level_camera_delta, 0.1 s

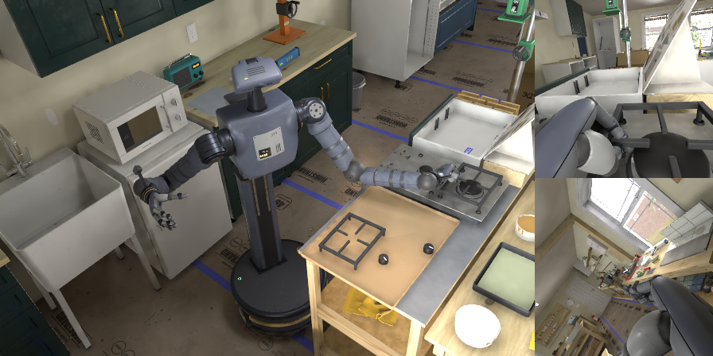R -410 1010 1112, 96 -7 -26, -26 1 -97, 96, tips 15 -12 123, 21 106 124, 4 106 125, -13 107 122, -28 104 102. L 670 1337 1500, 67 74 10, -28 38 -88, 0, tips 7 -48 119, 18 -44 121, 6 -46 61, -10 -44 55, -22 -42 51. Base. Camera 2269, -7 63 77, 99 11 0

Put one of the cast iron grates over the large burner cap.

R498500500500500500500 L498502500499500499500t522456461i508530476m500501502r500501501l501501500 B500500500
